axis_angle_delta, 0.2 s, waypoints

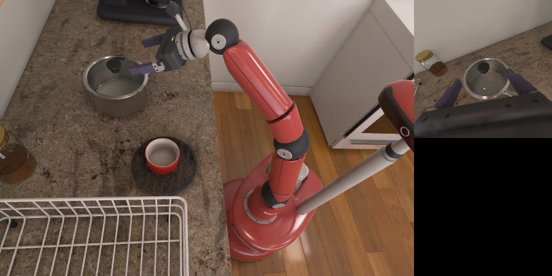R 276 -511 1099, 47 -74 -48, -85 -53 0, 100. Camera 606 -81 1556, -49 -26 -83, -65 75 15

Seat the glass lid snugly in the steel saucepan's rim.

position: -1.0 1.5 1.2; rotation: 0.88 0.36 0.32 0.2
